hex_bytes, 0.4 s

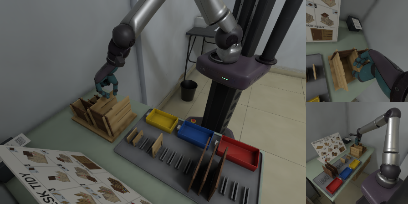R -196 380 498, 9 100 2, -98 9 -19, 14, tips 14 33 124, 24 62 125, 6 62 125, -10 40 66, -21 39 59. Base. Camera 558, -3 66 75, 100 5 0

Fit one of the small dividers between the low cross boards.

A176B581E7CB846B93DB1800800800800800800800800800800800800800800800800800800
